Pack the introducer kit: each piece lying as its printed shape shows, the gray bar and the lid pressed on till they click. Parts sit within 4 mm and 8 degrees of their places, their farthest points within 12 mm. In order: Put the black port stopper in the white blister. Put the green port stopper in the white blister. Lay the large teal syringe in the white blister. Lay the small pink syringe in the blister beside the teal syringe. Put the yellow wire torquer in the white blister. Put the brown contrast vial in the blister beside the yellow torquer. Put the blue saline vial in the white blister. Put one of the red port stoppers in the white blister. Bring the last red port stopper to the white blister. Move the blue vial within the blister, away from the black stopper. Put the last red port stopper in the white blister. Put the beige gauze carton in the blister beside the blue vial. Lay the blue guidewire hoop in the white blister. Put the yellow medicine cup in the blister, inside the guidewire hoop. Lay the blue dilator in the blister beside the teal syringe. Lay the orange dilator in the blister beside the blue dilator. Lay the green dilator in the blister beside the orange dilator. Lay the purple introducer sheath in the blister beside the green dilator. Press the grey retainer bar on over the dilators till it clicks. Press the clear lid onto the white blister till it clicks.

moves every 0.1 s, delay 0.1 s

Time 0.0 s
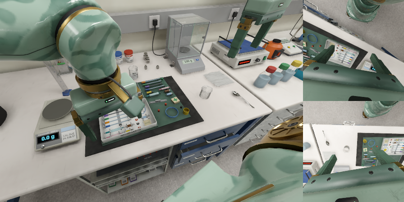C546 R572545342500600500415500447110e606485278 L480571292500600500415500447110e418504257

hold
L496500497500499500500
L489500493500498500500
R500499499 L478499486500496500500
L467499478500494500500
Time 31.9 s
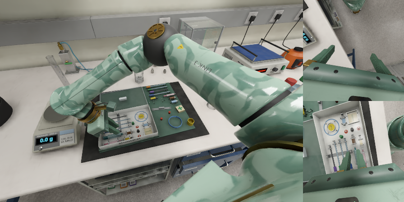C546 R471613320542590512525501403018e511531326 L386571233500600500461500408110e381533162

R536491535500500500497
R538494536
R538496536
R538498536
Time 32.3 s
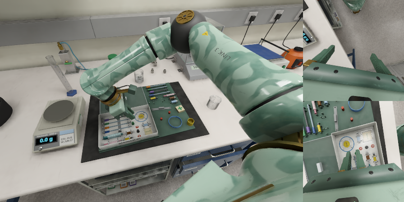C546 R485611333541590511525500403015e524529332 L386571233500600500461500408110e381533162

R538499536
R538500536
R538500536
R538500536
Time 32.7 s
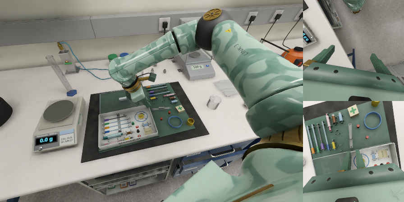C546 R504611351541590511525500403015e545530337 L386571233500600500461500408110e381533162

R538501537
R537502536
R537503535
R535505533
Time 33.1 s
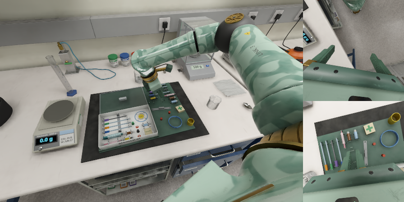C546 R520612366541590510525500403015e559533338 L386571233500600500461500408110e381533162

R529508527
R519509519
R510508510
R504506503
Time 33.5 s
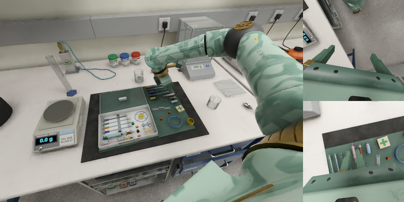C546 R530615375542590510526499403015e565536337 L386571233500600500461500408110e381533162

hold
R500501500
hold
hold
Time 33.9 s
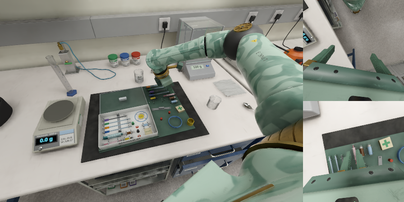C546 R530616375542590511526500403015e565537338 L386571233500600500461500408110e381533162

hold
R500506499
R500512498500499501500
R500511499
R500508499
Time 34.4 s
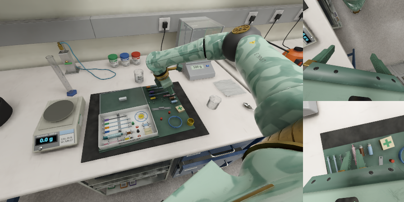C546 R530620375541591511526500404015e564539338 L386571233500600500461500408110e381533162

R500506499
R500503500
R500501500
hold
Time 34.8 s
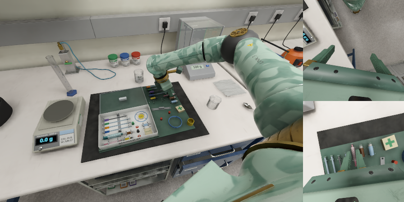C546 R530622375541591511526500404015e564540338 L386571233500600500461500408110e381533162

hold
R500500500500500500492
hold
hold
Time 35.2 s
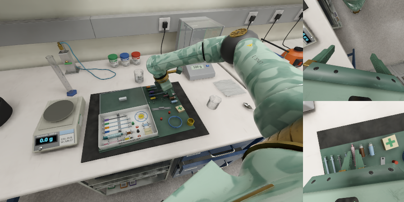C546 R530622375541591511526500404009e564540338 L386571233500600500461500408110e381533162

R500499500
R500498500
R500492500500500500497
R499485498
R491481490
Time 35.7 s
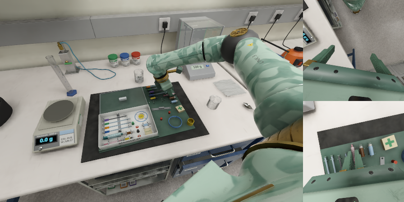C546 R530620375541591511526500404009e564538338 L386571233500600500461500408110e381533162

R482481479
R472484470e484484501
R466489464e476485501
R464493460
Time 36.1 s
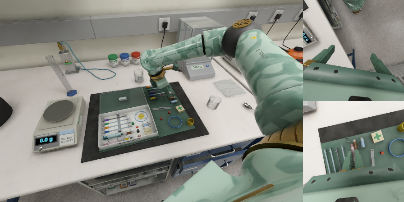C546 R520613365541591511526500404009e558532338 L386571232500600500461500408110e381533162

R463496459
R463497460
R463498460
R463499460
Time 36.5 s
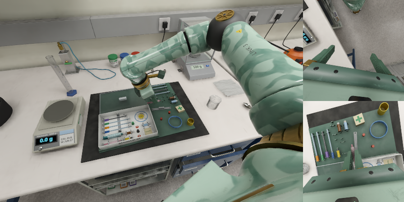C546 R504611348541590512526500404009e544529337 L386571233500600500461500408110e381533162

R463500459
R463500459
R463500460
R463500461
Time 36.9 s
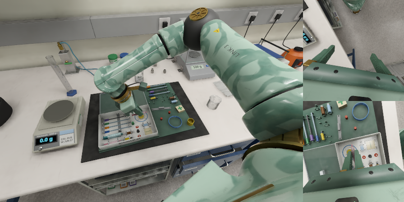C546 R489611333541590512526501404009e530528334 L386571233500600500461500408110e381533162

R464500460
R465501461
R467502464
R475503473
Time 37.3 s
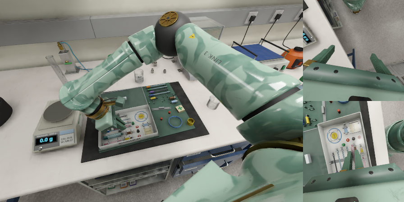C546 R471611314541590512526501403009e508529323 L386571233500600500461500408110e381533162

R484504482
R493504492
R498504498
R500503500
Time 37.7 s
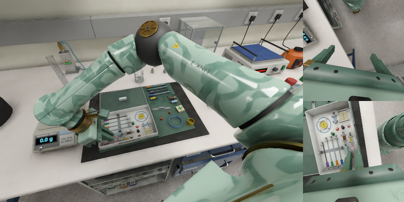C546 R465613308541590512526501403009e504530320 L386571233500600500461500408110e381533162

hold
hold
hold
hold
R500508501
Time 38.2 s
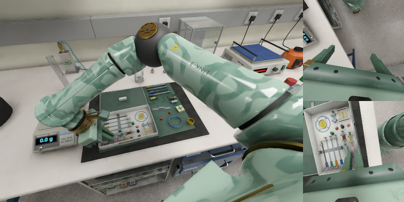C546 R465614308541591512526501403009e504531320 L386571233500600500461500408110e381533162

R500515502500500499500
R500514501
R500510500
R500507500
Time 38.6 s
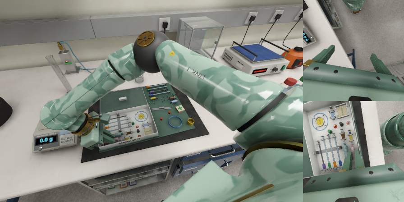C546 R465619308542590512526500403009e503536319 L386571233500600500461500408110e381533162

R500505500
R500503500
R500502500
hold
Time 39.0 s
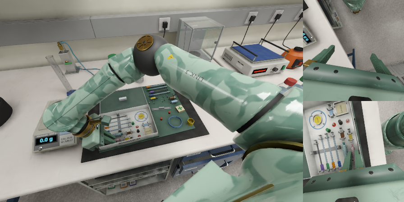C546 R465621308542590512526500403009e502537319 L386571233500600500461500408110e381533162

hold
hold
R501500500500500500505
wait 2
R500500499
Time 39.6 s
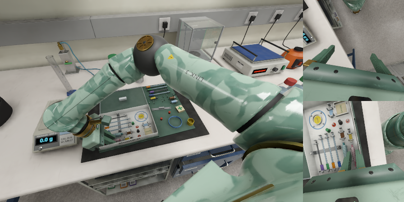C546 R465621308542590512526500403014e502537319 L386571233500600500461500408110e381533162

R500496499
R500488500
R502480502
R505475506
R512476517501500499500
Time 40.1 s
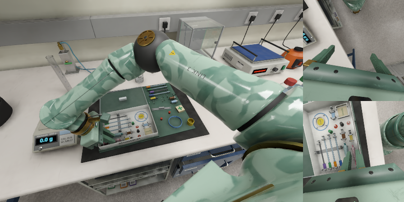C546 R465615309541590512526500404014e504531321 L386571233500600500461500408110e381533162

R521482531501500498500
R528488540500500497503
R531492544501500497500
R532496545501500497500
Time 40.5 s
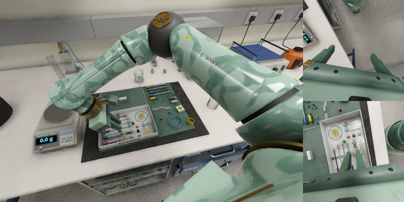C546 R475608323544589512526500403017e516527328 L386571233500600500461500408110e381533162

R531498545501500497500
R531499545501500497500
R531500545501500497500
R531501545501500497500
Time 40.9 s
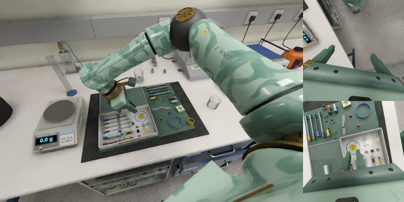C546 R489608342548587513526500403017e528528333 L386571233500600500461500408110e381533162

R531503545502500497500
R530506543502500497500
R529509541501500497500
R523512533
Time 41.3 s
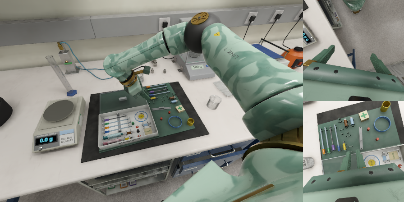C546 R502610361552585514526500403017e537533336 L386571233500600500461500408110e381533162

R514514521501499499500
R507513510
R502508503
R500503500
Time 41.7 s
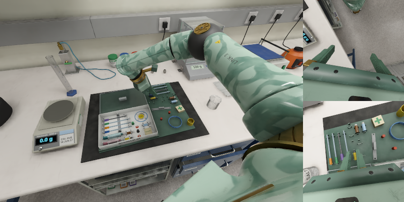C546 R508615370553584514527500404017e539537337 L386571233500600500461500408110e381533162

hold
R500500499
hold
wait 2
R500506499500501499500
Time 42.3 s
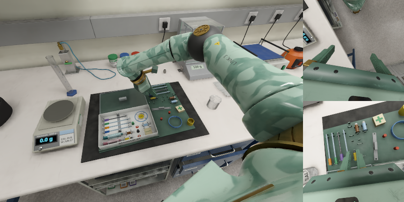C546 R508616369553584515527500404017e539537337 L386571233500600500461500408110e381533162

R500512499
R500512499
R500508500
R500505500
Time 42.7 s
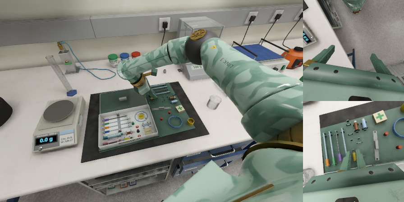C546 R508620369554583514526500403017e537540337 L386571233500600500461500408110e381533162

R500504499
hold
hold
R501499500500500500490
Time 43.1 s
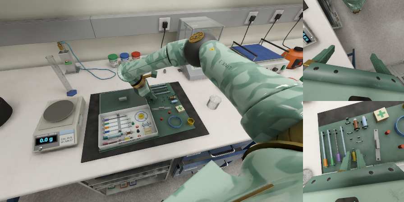C546 R508621369554583514526500403017e537542337 L386571233500600500461500408110e381533162

hold
hold
hold
R500498500
R500493500
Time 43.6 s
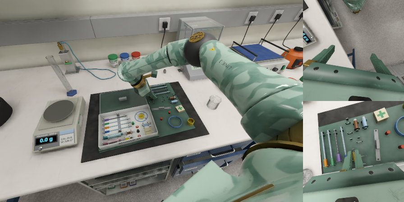C546 R508621369554583514526500403009e537541337 L386571233500600500461500408110e381533162

R499486498
R496479491
R492476482
R486483469
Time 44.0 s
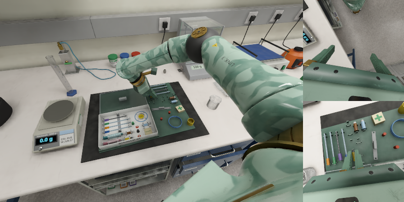C546 R507615367554583514526500403009e538535337 L386571233500600500461500408110e381533162

R481492458
R478498454
R478500453
R478500452
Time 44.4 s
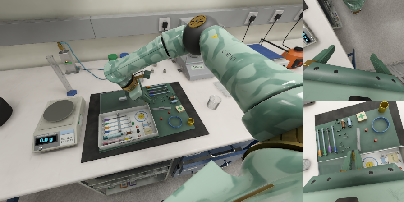C546 R499611352554583515526500403009e533531335 L386571233500600500461500408110e381533162

R478500453
R478501453
R479501454
R480501456
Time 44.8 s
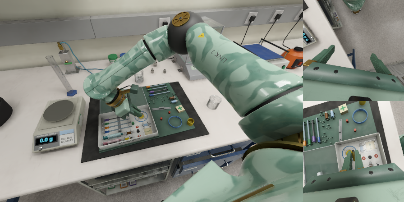C546 R488612329554583515526500403009e518528329 L386571233500600500461500408110e381533162

R481501459
R485502468
R490503479
R496503490
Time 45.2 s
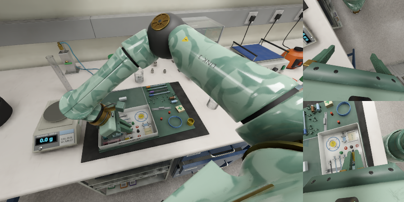C546 R480613314554583515526501403009e509529323 L386571233500600500461500408110e381533162

R499503497
R500502500
R500501500
hold
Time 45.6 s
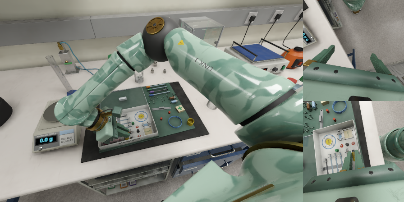C546 R480614312554583514526500403009e508530323 L386571233500600500461500408110e381533162

R501500500
hold
hold
hold
R501507500
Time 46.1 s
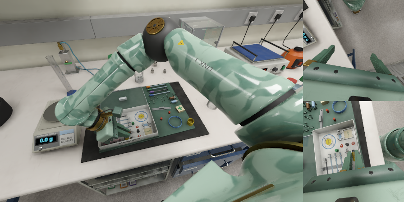C546 R480614312554583514526500403009e508530323 L386571233500600500461500408110e381533162

R502513500
R502513499
R501509499500499501500
R500506499
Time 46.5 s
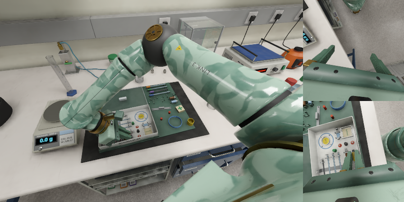C546 R480619312553583515526500404009e508533323 L386571233500600500461500408110e381533162

R500505500
R501503500
R501502500
hold
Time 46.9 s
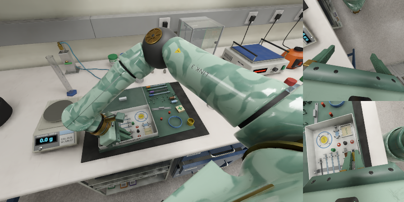C546 R480621312553584515527500404009e508535323 L386571233500600500461500408110e381533162

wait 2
R501500500500500500503
hold
R501497500
R500490500
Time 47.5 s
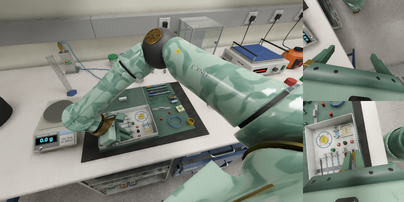C546 R480620312553583515527500404012e508534323 L386571233500600500461500408110e381533162

R501482501
R504477503
R510478511499500500500
R520483522498501500500
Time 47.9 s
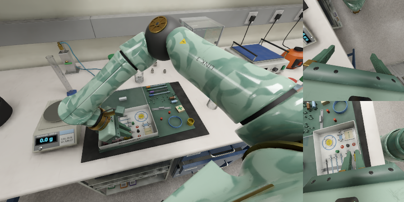C546 R482612314553584515527500404012e511527325 L386571233500600500461500408110e381533162

R528488531497501499507
R532492536496500499500
R533494537496500499500
R533496537496500500500
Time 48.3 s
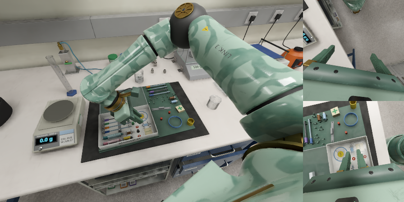C546 R495608329553584509526494404019e527525332 L386571233500600500461500408110e381533162

R533498537496500500500
R534499538496501499500
R533500537497501499500
R533500537497500500500
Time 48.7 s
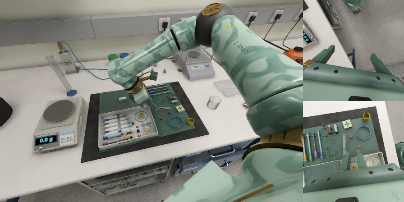C546 R508607343554584503525488404019e540526336 L386571233500600500461500408110e381533162

R533502537496500500500
R533503537496500499500
R532506536497500499500
R529509533497500500500
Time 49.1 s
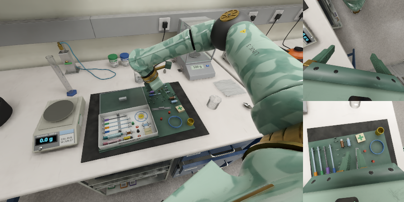C546 R525609361554584497524481405019e555531338 L386571233500600500461500408110e381533162

R523512526498500500500
R514513516
R506512508500500500500
R502507502
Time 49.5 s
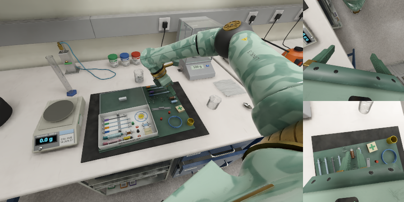C546 R532615369554584495524479405019e558537338 L386571233500600500461500408110e381533162

R500503500
hold
hold
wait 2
R500506500
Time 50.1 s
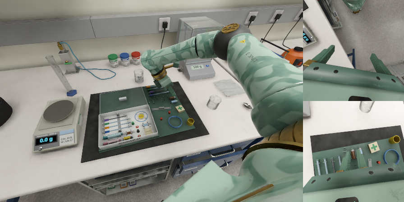C546 R532615369554584495524479405019e558537338 L386571233500600500461500408110e381533162

R500513500
R500513500
R499509500
R500505499
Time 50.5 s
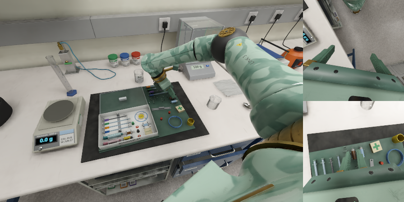C546 R532620369554584495524479405019e556540338 L386571233500600500461500408110e381533162

R500504499
hold
hold
R501499500500500500489
